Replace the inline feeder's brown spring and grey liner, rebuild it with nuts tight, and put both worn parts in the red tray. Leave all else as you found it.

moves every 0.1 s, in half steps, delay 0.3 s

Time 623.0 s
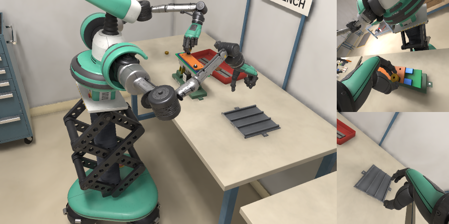C536 R582668534500600500591500541065t515506625i524586626m506587625r490540566l479539559e501646468 L532675641500600501538499592023t514474624i523436625m506436625r490457556l478458550e468637682

L499498498499390498500t500503500m500495500r500500503l500502503
L500498500499392498500i501497500r500501504l501503504
L500500500499394498500r500502507l500501504
L501498502499398498500l501500503e456452503
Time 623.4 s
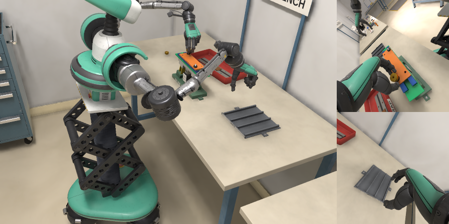C536 R582668534500600500591500541065t515506625i524586626m506587625r490540566l479539559e501647468 L532675642499600501463498593031t515477625i523431625m506432625r490457557l478458551e452635694

L501498502499400498500r500499503l500500502
L500498500500398500500r500500502l500500502
L500498500500396500500l500500502
L503498501502394499500e534444460
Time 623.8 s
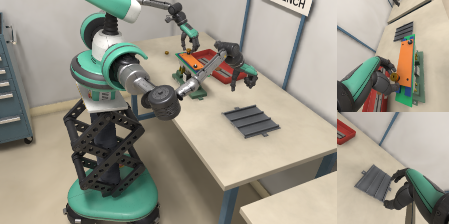C536 R582668534500600500591500541065t515506625i524586626m506587625r490540566l479539559e501646468 L532675642499600500410499544034t515478624i524429625m506429625r490459564l478460556e440628697

L503498501502392499500r500501501l501500502
L500498500502392499500e563448434
L500498500502390499500
L500498500502390499500l500501501e574468422
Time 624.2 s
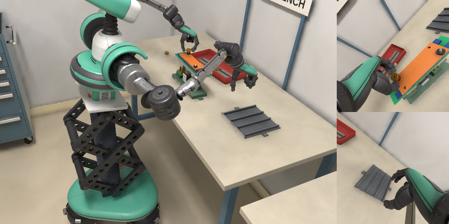C536 R582668534500600500591500541065t515506625i524586626m506587625r490540566l479539559e501646468 L532675642499600499404499472034t515478625i524429625m506429625r490459565l478460558e442617692

L499500498501390502500
L499500498501390502500e569494426
L499500498501390502500
L499500498501406502500
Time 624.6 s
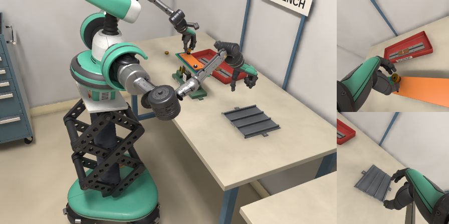C536 R582668534500600500591500541065t515506625i524586626m506587625r490540566l479539559e501646468 L532675642501600499450499413034t515478624i524429625m506429625r490460566l479461560e455609679

L499500498499430503500e535514462
L497500499500458500500
L497500499500482500500
hold
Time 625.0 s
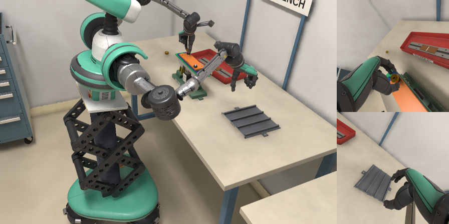C536 R582668534500600500591500541065t515506625i524586626m506587625r490540566l479539559e501646468 L533675642501600499519499402034t515478625i524429625m506429625r490460566l478461560e468609666

hold
Lt500499500
Lt500494500i500505500m500504500
hold
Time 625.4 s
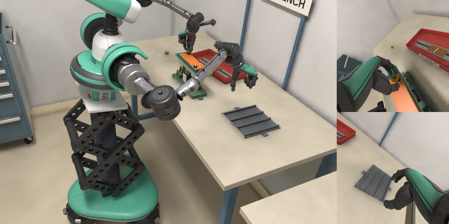C536 R582668534500600500591500541065t515506625i524586626m506587625r490540566l479539559e501646468 L532675642501600499532499405034t515478625i524429625m506429625r490460566l478461560e470610663

L500498500503502501500t500495500i500505500m500504500
L498498501503504501500t501500500i500505500m501504500
L498498501501508502500i500505500m501504500
L498500501500514500500i500505500m500504500
L500500500500524500500i499500500m500504501
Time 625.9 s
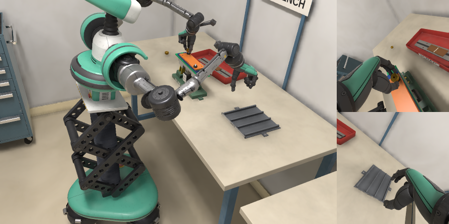C536 R582668534500600500591500541065t515506625i524586626m506587625r490540566l479539559e501646468 L532675642500600499531499405025t515473625i524434625m506433625r490460566l478461560e471610662

L500500500500538500500m500504501
L500500500500564500500t499496499i499503499m500500499
L500498500500588500500t500491498i500507498m500501498r500500499l500499498e450484550
L500500500500602500500t500488498m500503498r500500497l501500497
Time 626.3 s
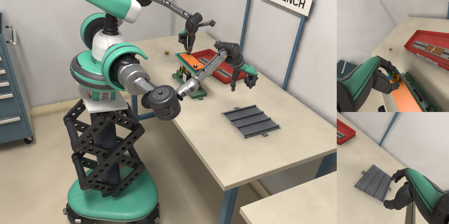C536 R582668534500600500591500541065t515506625i524586626m506587625r490540566l479539559e501646468 L532675642500600500521500402023t516475625i524437626m506437625r490460566l478461560e469610664

L498498501500604500500t500488497i499507498m500505498l501499497e434500569
L498498501500604500500t500488497r500500497l501499497
L498500501500604500500t500487497i498508498m499506498r500500497e429526573
L498500501498604501500r500500497l500500498
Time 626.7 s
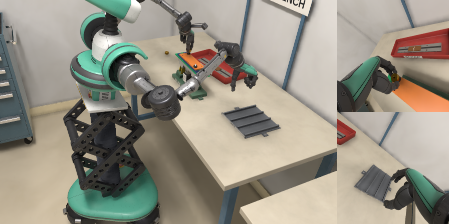C536 R582668534500600500591500541065t515506625i524586626m506587625r490540566l479539559e501646468 L532675642499600500465500406021t516473624i524437625m506437625r490460565l479461558e461608673

L498500501498604501500r500500497l500500498e435546562
L498500501498604501500r500500497l500500498
L498500501500604500500
L498502501498602501500i499510497r500499498l500499498e475548531
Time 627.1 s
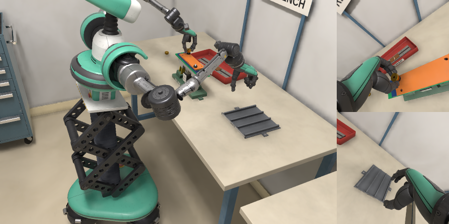C536 R582668534500600500591500541065t515506625i524586626m506587625r490540566l479539559e501646468 L532675642500600500411500455020t516472624i524437626m506438625r490460561l479460555e447613687

L498502501498598501500
L498502501499598503500e522564513
L498502501499602503500r499499499l500499499
L498502501499606503500
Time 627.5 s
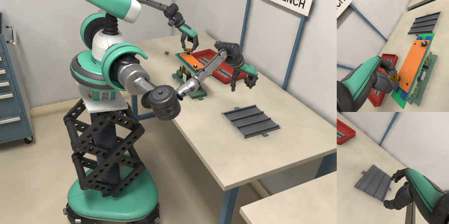C536 R582668534500600500591500541065t515506625i524586626m506587625r490540566l479539559e501646468 L532675642500600501404500527020t516472625i524437626m506437625r490460558l479460553e439623696

L498500501499606503500
L498500501499606503500r500498499e576522463
L498500501499606503500
L498500501499606503500
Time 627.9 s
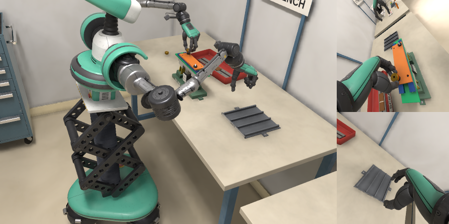C536 R582668534500600500591500541065t515506625i524586626m506587625r490540566l479539559e501646468 L532675642501600502444499583020t516472625i524437626m506437625r490459557l478458551e445634697

L498502501499604503500e582500434
L498500501501588502500t501490497i498508497
L498500501501566502500t502491498i498507498m501505498e544490452
L498500501500538500500
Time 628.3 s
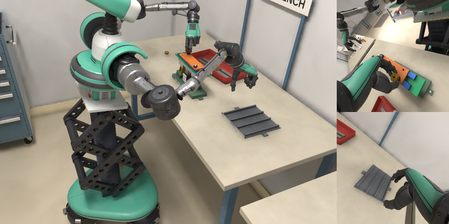C536 R582668534500600500591500541065t515506625i524586626m506587625r490540566l479539559e501646468 L532675642501600500516500599020t515472625i524437626m506437625r490457556l478458551e461638688

hold
Lt501489497
Lt501487497i499508498
Lt501489497i499507498
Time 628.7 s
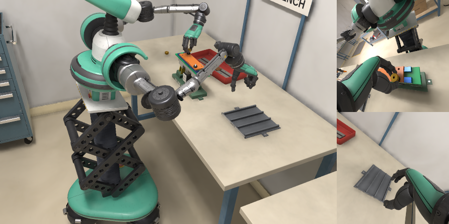C536 R582668534500600500591500541065t515506625i524586626m506587625r490540566l479539559e501646468 L532675641500600499561501580020t515473625i523437625m506438625r490457556l478458551e471637678

L498500501503492501500t501495499i500503499m500502499
L500500500503484501500t500501500i500499500m500499500
L501500502503452501500t500501500
L499500503500418500500t501502500i499498500m500498500e442498557
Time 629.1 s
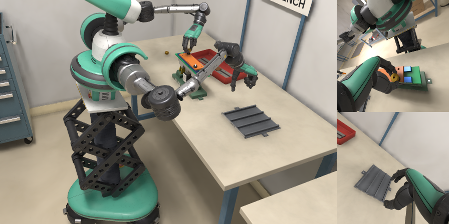C536 R582668534500600500591500541065t515506625i524586626m506587625r490540566l479539559e501646468 L532675642500600499561500579020t515473625i524437626m507438625r490457556l478458551e472637678

L499500503499396498500t501502500i499498500m500498500
L498498501499390498500t500504500i500495500m500496500e412490567
L497498499497388499500i500493500m500494500r500501502l500500503
L499498498497388499500t500502500i500495500m500494500r500502506l501502505e412478545
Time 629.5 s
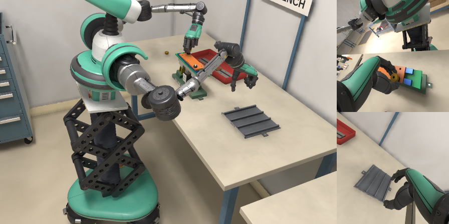C536 R582668534500600500591500541065t515506625i524586626m506587625r490540566l479539559e501646468 L532676642499600501534499594024t515474625i524436626m507435625r490457556l478458551e466637684

L499496498499390498500m500497500r500501504l501503505
L499498498499394498500t500499500r500503504l501502504e437452515
L499500498499396498500i500501500m500501500r500502504l500500503
L500498500499400498500l500500502
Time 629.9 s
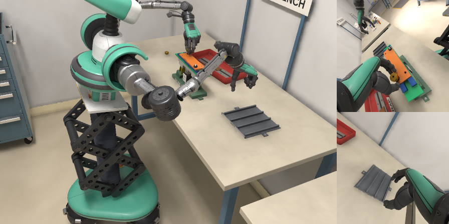C536 R582668534500600500591500541065t515506625i524586626m506587625r490540566l479539559e501647468 L532676642498600501458499591034t515478625i523429626m507429625r490458558l478459554e449634695

L500498500499400498500l500500502
L500498500499398498500r500499501
L500496500501394497500r500499501e530444461
L500498500502392499500r500499501
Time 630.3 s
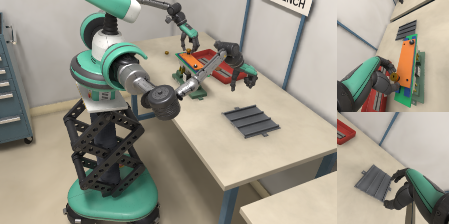C536 R582668534500600500591500541065t515506625i524586626m506587625r490540566l479539559e501646468 L532676642498600500408499539033t515477625i523429626m507429625r490461564l478460558e439624696

L502498499500390500500e563446434
L502500499500390500500r500500501
L500498500502390499500e572464423
L497500499501390502500
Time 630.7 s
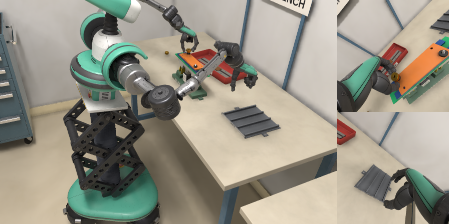C536 R582668534500600500591500541065t515506625i524586626m506587625r490540566l479539559e501646468 L532675642500600499406499467033t515477625i523429626m507429625r490460565l478461559e444614690

L499498498501390502500e570492423
L499502496501390502500
L499500496501402502500
L499500496501424502500e540514458
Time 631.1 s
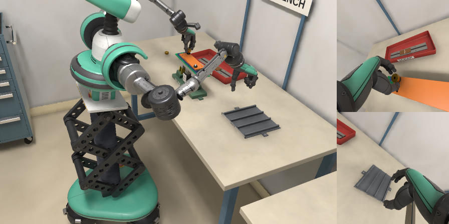C536 R582668534500600500591500541065t515506625i524586626m506587625r490540566l479539559e501646468 L532675642501600499456499410033t515477625i523429626m507429625r490460566l478461559e458607675

L499500498500452500500
L497500499500478500500
hold
hold
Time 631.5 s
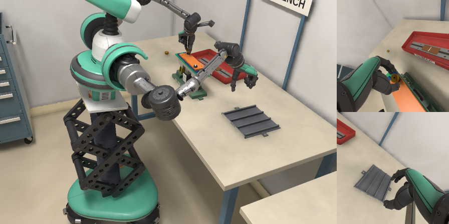C536 R582668534500600500591500541065t515506625i524586626m506587625r490540566l479539559e501646468 L532675642501600500523500403033t515477625i523429626m507429625r490460566l478461559e469609663

hold
Lt500494500i501506500m500505500
hold
L500498500499502503500t500494500i500507500m500505500
L500500500499504503500t500500499i500507500m500505500
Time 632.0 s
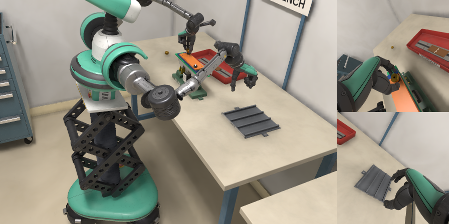C536 R582668534500600500591500541065t515506625i524586626m506587625r490540566l479539559e501646468 L532675642501600500532500405033t515477625i523429626m507429625r490460566l478461559e470609662

L500500500500508500500i500507500m500505500
L500500500500514500500i500502499m500505500
L499498498500524500500t500495499i499504498m500501499
L499500498500538500500t500490499i499506498m499502499r500500498l501500499
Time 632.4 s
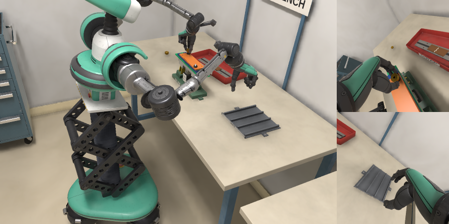C536 R582668534500600500591500541065t515506625i524586626m506587625r490540566l479539559e501646468 L532675642500600500531500405023t515474625i524436626m507435625r490460566l478461559e471610662

L500500500500564500500t500486497i498508498m499503498r500500497l501500497e465484532
L500498500500590500500t500490498
L498500501500602500500r500500497l501500497
L498500501500604500500t500490497i499509497r500500497e436502568
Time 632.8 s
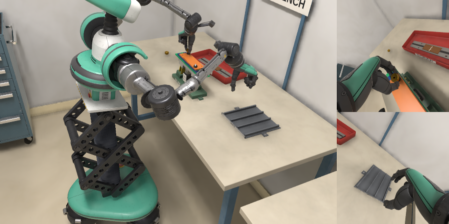C536 R582668534500600500591500541065t515506625i524586626m506587625r490540566l479539559e501646468 L532675642500600500514500401021t516473624i524437626m506437625r490460566l479461559e468609664

L498500501500604500500t500489497m500504498l500500498
L498500501500604500500t500487497i499510497m500505498r500500497l500500498e429524573
L498500501500604500500l500500498
L498500501498606501500r500499497l500499498
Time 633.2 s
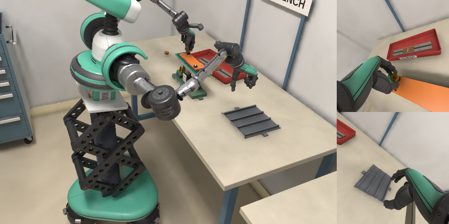C536 R582668534500600500591500541065t515506625i524586626m506587625r490540566l479539559e501646468 L532675642499600500449500414020t516473624i524437626m506437625r490460562l479461556e457607676

L498500501498606501500l500499498e445550554
L499500498498604501500
L499502498498600501500r499499499l500499499
L499502498498598501500e499566526
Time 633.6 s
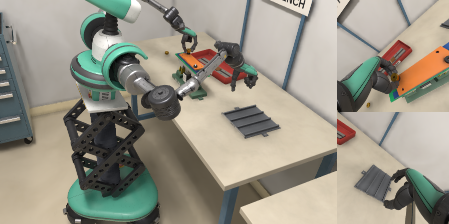C536 R582668534500600500591500541065t515506625i524586626m506587625r490540566l479539559e501646468 L532675642499600501404500472019t515472624i525437626m506437625r491460559l479460553e444614690

L499502498498598501500
L500502500498600501500t502488497r500499499l500499499
L499500498500602500500
L499500498500604500500
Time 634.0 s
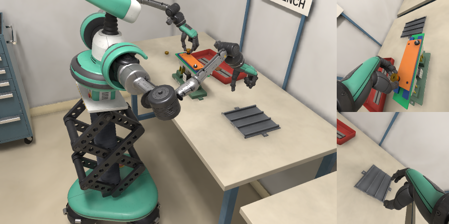C536 R582668534500600500591500541065t515506625i524586626m506587625r490540566l479539559e501646468 L532675641500600501409499542019t514472624i525438626m506437625r490459557l478459552e439625697

L500500500500606500500e575526466
L500500500500606500500
L500500500500606500500e583506442
L500500500500606500500
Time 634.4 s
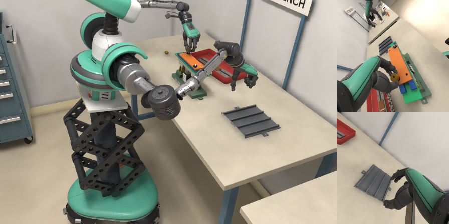C536 R582668534500600500591500541065t515506625i524586626m506587625r490540566l479539559e501646468 L532676641500600501459499591019t515472624i525438626m506438625r490458556l478458551e449635695

L499500498500590500500e566490437
L500500500500568500500
L500500500502540499500
hold
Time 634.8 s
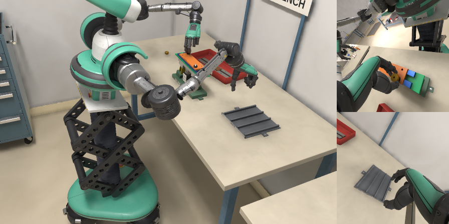C536 R582668534500600500591500541065t515506625i524586626m506587625r490540566l479539559e501645468 L532675641500600500533500595020t516472624i525438626m506438625r490458556l478458551e465638685

hold
hold
L502500499503492501500t500488497m501503499r500499500
L502500499503480501500t500495499i499504499m500501500
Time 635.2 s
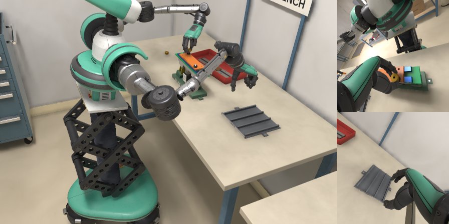C536 R582668534500600500591500541065t515506625i524586626m506587625r490540566l479539559e501646468 L532676641500600499561501579020t516473624i525438626m506438625r490458556l478458551e471637678

L500500500503446501500t500501500i500499500m499500500r500501500e464496537
L501500502502412499500m499499500r500501500
L501500502500394500500t500501500i500498500m500498500e419492568
L499500503499390498500t501502500i500498500m500498500
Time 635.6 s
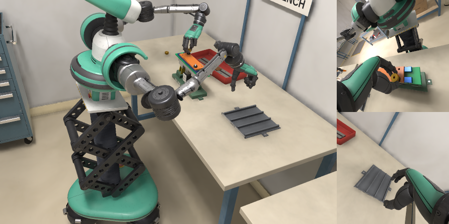C536 R582668534500600500591500541065t515506625i524586626m506587625r490540566l479539559e501646468 L532676641500600500556500583020t516473624i525438626m506438625r490458556l478458551e471637679

L498498501499390498500t501504500i500496500m500496500e411482554
L497498499499390498500t500504500i499492499m500494500r500500503l500502504
L500498500499392498500t499501500i499494499m501495500r500501503l500501503e427466527
L500498500499396498500r500501507l501502506
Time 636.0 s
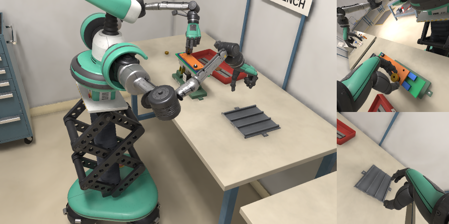C536 R582668534500600500591500541065t515506625i524586626m506587625r490540566l479539559e501646468 L533676642499600502492498600024t516475625i525436626m506436625r490458556l478458551e457635691

L498498501499398498500l500500503e456448501
L498500501499400498500m500499500l500500503
L501498502499400498500r500500502l500500502
L501498502500400500500r500500502e514444469
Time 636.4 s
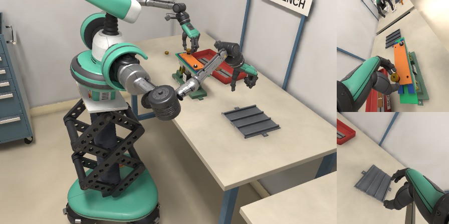C536 R582668534500600500591500541065t515506625i524586626m506587625r490540566l479539559e501646468 L532676642499600501425498566033t515478625i524429625m506430625r490459560l478460554e442629697

L501498502500398500500r500500502
L500498500502394499500l501500501e550442443
L500498500502390499500
L500498500502390499500l500501501e570454423
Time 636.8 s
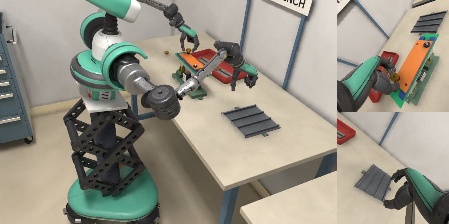C536 R582668534500600500591500541065t515506625i524586626m506587625r490540566l479539559e501646468 L532676642499600499400499502033t515477625i524429625m506429625r490460565l478460558e440618694

L500498500500390500500l500501501
L500498500501390502500e573480420
L499500498501390502500
L499500496501390502500
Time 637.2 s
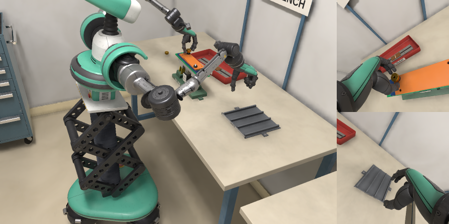C536 R582668534500600500591500541065t515506625i524586626m506587625r490540566l479539559e501646468 L532675642500600498426499433033t515477625i524429625m506429625r490460566l479460559e451608682

L499500496501402502500e555514441
L499500498501426502500
L499500498501454502500
hold
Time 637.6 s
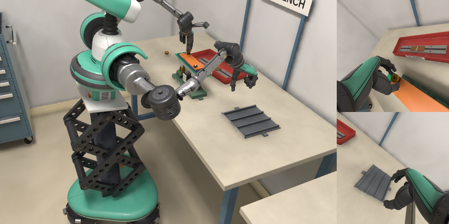C536 R582668534500600500591500541065t515506625i524586626m506587625r490540566l479539559e501646468 L532675642502600499495499400033t515477625i524429625m506429625r490460566l479461560e465606667

hold
hold
Lt500496500i500502500m500503500
L498500501t500494500i500504500m500505500
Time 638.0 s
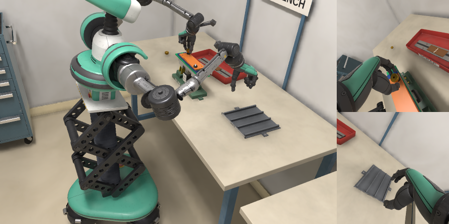C536 R582668534500600500591500541065t515506625i524586626m506587625r490540566l479539559e501646468 L532675642501600500532500405033t515477625i524429625m506429625r490460566l479461560e470608661

L498500501498502501500i500504500m500505500
L498498501498504501500t500495500i500504500m500505500
L498500501500508500500t500500499i500504500m500505500
L498500501500514500500i500504500m500505500
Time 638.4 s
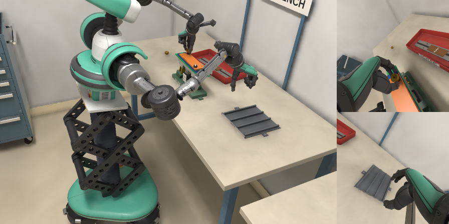C536 R582668534500600500591500541065t515506625i524586626m506587625r490540566l479539559e501646468 L532675642501600500531500405027t515474625i524431625m506433625r490460566l479461560e470608661

L498500501500524500500i500505500m500500499
L500498500500538500500t499500500i500505500m500499500
L500498500500564500500t500497500i499501500m500502500e467484527
L500500500500588500500t500491499i499502499m500505499r500500498l500500498
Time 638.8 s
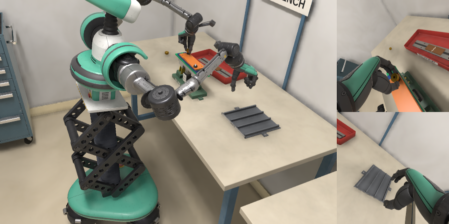C536 R582668534500600500591500541065t515506625i524586626m506587625r490540566l479539559e501646468 L532675642500600499524499403023t516474624i524436625m506437626r490460566l479461560e469608662

L498500501500602500500t500490498i499504498m500506498r500500497l501500497
L498498501500604500500t500490497i499505498e436502568
L500500500500604500500t500489497i499506498m500506498r500500497l501499497
L500500500500604500500r500500497e433524572
